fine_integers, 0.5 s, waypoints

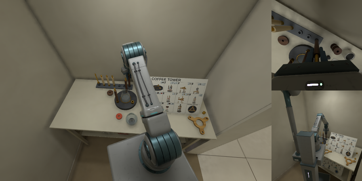R 692 -55 139, 0 0 -100, 16 -99 0, 19. Base. Head -19 52. Camera -5 125 861, 58 -21 -79, -33 -94 0
69236,-5542,13894,31280,2584,-55,1904,0,0,0,-3377,9032

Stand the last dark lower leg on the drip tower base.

67295,-5646,23746,31276,2362,33,7,-1,0,2,-3375,9032
